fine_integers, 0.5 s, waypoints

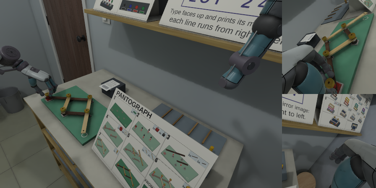R 590 -99 522, 0 -1 -100, 87 -50 0, 119, tips 21 -14 152, 30 130 154, 6 130 155. L 308 766 64, 5 -3 -100, -89 46 -6, 26, tips 23 -35 152, 34 -82 154, 9 -81 153. Base. Camera 334 -136 609, 48 66 -58, 83 -56 6
58998,-9865,52170,27171,15682,-105,11900,2130,-1358,15191,2992,12958,15360,576,13027,15451,30807,76566,6441,-16263,26624,-824,2599,2337,-3506,15249,3370,-8236,15442,889,-8054,15308,0,0,0

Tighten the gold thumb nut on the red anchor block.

59031,-9881,52164,27166,15680,-99,11900,2124,-1353,15192,2996,12954,15362,572,13023,15453,30782,76479,6632,-18587,24677,-1047,2837,2195,-3349,15303,3370,-8251,15440,889,-8162,15377,2,-13,1
